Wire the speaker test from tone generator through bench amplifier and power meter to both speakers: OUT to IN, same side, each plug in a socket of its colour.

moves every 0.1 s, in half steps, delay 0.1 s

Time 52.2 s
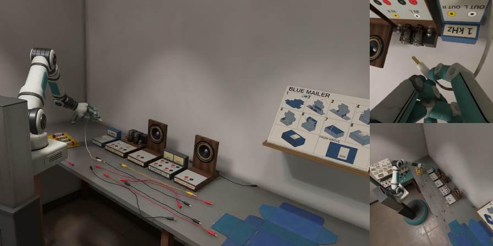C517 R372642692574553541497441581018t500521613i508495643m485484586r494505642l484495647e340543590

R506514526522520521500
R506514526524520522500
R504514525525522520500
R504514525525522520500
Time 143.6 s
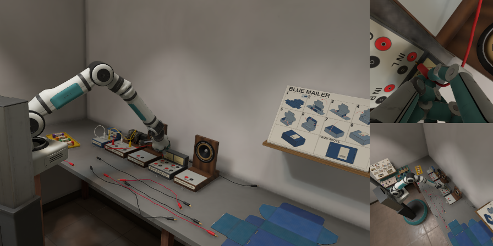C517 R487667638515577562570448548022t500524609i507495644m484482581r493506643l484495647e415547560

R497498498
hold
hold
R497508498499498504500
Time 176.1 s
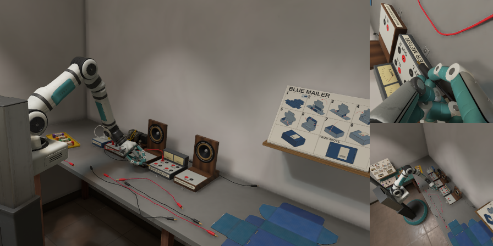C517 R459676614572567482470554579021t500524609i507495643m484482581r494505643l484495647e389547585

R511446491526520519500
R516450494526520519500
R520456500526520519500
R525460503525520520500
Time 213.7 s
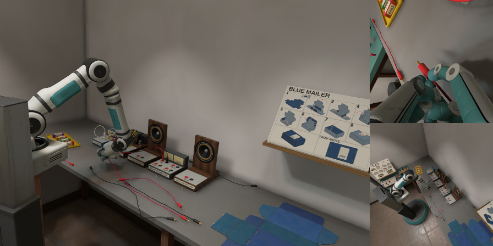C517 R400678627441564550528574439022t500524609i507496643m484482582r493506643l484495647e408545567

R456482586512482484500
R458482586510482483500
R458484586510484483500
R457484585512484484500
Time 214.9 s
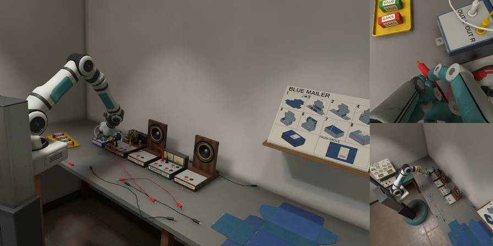C517 R386666670451576543578560484022t500524609i507496643m484482581r493506643l484495647e385543583

R536474498515474476500
R537474497515474476500
R538474495515476476500
R538474495515476476500
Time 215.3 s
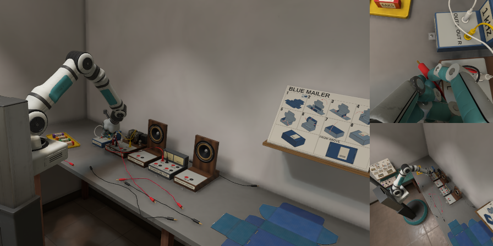C517 R394661670457579543589545506022t500524609i507496643m484482581r493506643l484495647e386540580

R538474495516474474500
R538476495515474476500
R538474495515476476500
R538474495515476476500
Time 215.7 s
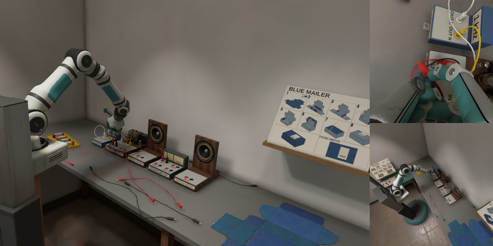C517 R402656669463582544592527527022t500524609i507496643m484482582r493506643l484495647e386537577

R537476497515474476500
R537478497515474476500
R534480497515476476500
R530486497515476476500
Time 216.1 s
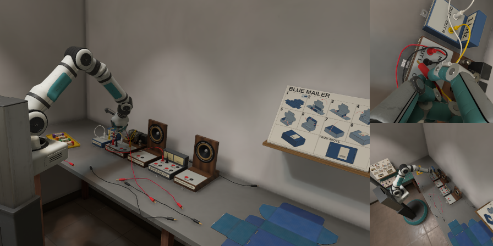C517 R411651669469583547588506547022t500524610i507496643m484481581r493506643l484495647e387535574

R524496497516474474500
R520506500516474474500
R516514499515476476500
R510524500515476476500
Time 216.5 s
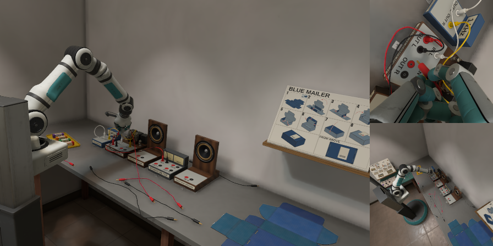C517 R416652669476582551577484562022t500524609i507496643m484482582r493506643l484495647e388534573

R504532501515476476500
R500538503515474476500
R499540502515474476500
R499540502515476476500
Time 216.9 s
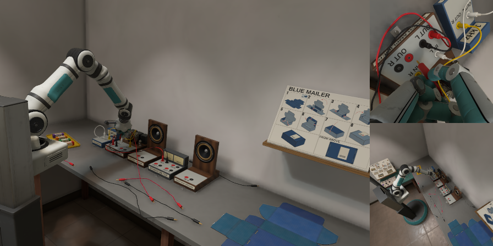C517 R417660670480580556557462573022t500524610i507496643m484481581r493506643l484495647e389537576

R499538502513478478500
R499528502512484484500
R497518500508488489500
hold
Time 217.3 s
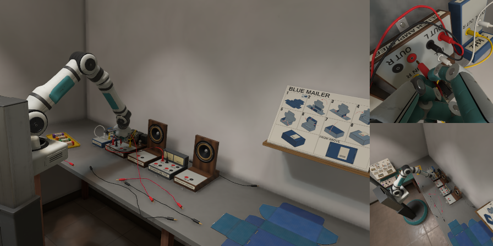C517 R417667671483578560541450576022t500524609i507496643m484482582r493506643l484495647e391541578

hold
R500498497
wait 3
R501498498
hold
hold
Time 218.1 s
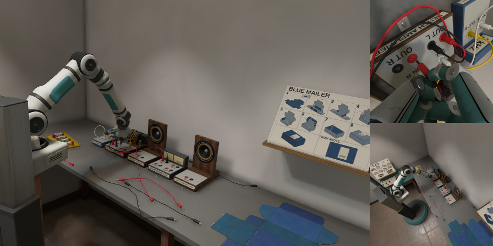C517 R417667671483578560541450576022t500524609i507496643m484482582r493506643l484495647e391541578

hold
R500508497494498498500
R500516497488498496500
R500514500491500496500
R502506504
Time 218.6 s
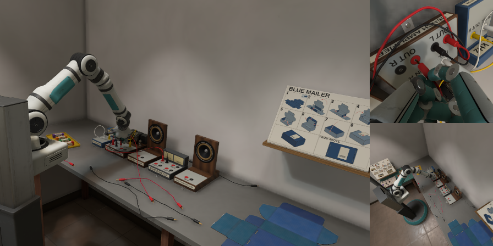C517 R417669671484581557539453579022t500524609i507496643m484482581r493506643l484495647e391542579

R504504505
R504506505
R502506501
R500504497
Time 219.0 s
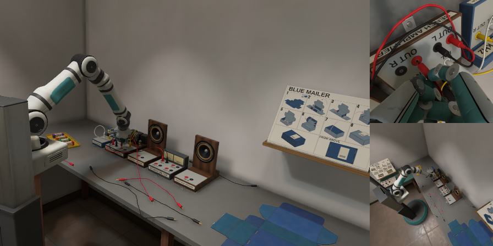C517 R417671672485582556539453579022t500524609i507496643m484482581r493506643l484495647e391543581

R499500494
hold
hold
hold
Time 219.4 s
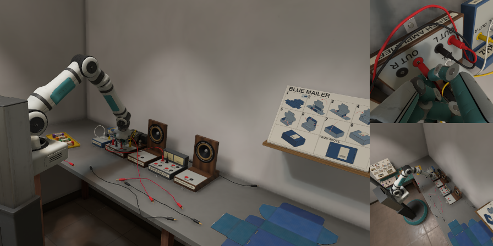C517 R417672672485582556539453579022t500524609i507496643m484482581r493506643l484495647e391544581

R501500498
R501504498
R500510497
R500516497
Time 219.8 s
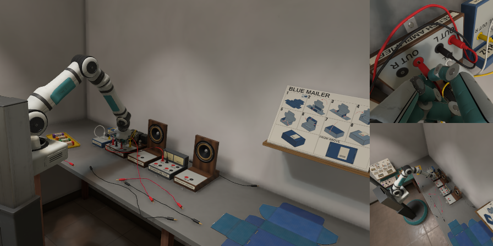C517 R418672672485582556539453579022t500524610i507496643m484481581r493506643l484495647e391544581

R501518496
R500518493
R500522493
R500524493
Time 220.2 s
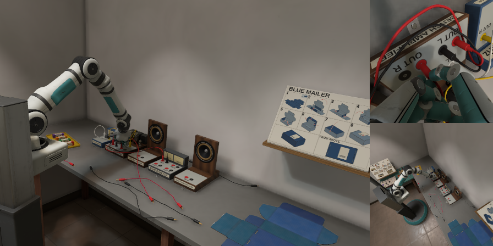C517 R418675672485581556539453579022t500524609i508497643m484482582r494507643l484495647e392546582

R500524493
R500530493
R499530494
R499530494
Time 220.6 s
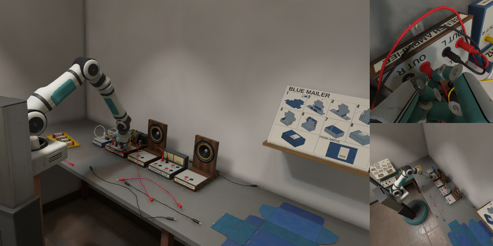C517 R418677671485581557539452579023t500524610i511501644m484481581r497510644l484495647e393547582

R498530496
hold
hold
hold
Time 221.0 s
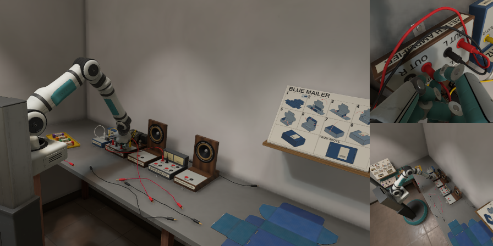C517 R418677670485580557539452578024t500524609i513502644m484482582r499512644l484495647e393547582

R497524500
R497520500
R495512504
R495504507
